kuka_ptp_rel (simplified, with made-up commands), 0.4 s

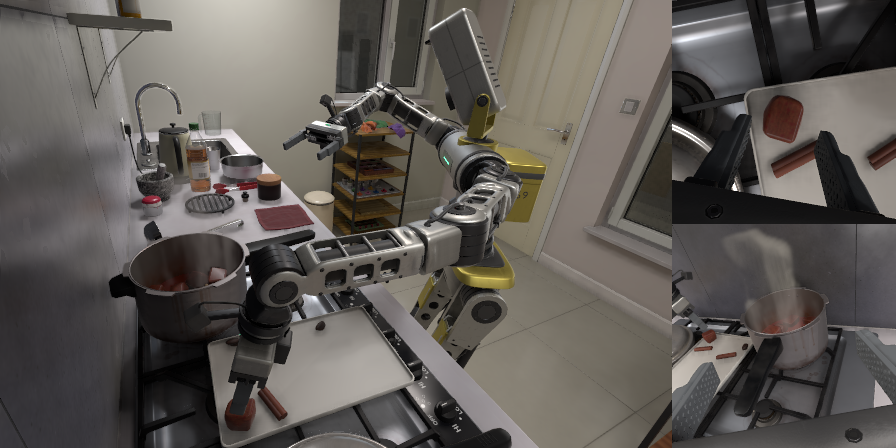R joints 116 31 -106 109 -133 18 67, 501 77 331, 53 80 -27, 84 -55 1, 110. L joints 98 65 -103 39 -78 75 -21, 496 636 122, 26 3 -97, 11 -99 0, 52. Torso joints 458. Base. Camera 354 988 582, 5 -89 -45, -99 -8 6

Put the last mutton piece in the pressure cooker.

R: PTP_REL {A1 0.01, A2 -0.09, A3 -0.02, A4 -0.08, A5 0.04, A6 -0.01, A7 -0.01}
L: PTP_REL {A1 -2.12, A2 -0.42, A3 0.20, A4 -0.92, A5 0.92, A6 -1.56, A7 0.81}
L: GRIP(54.9)
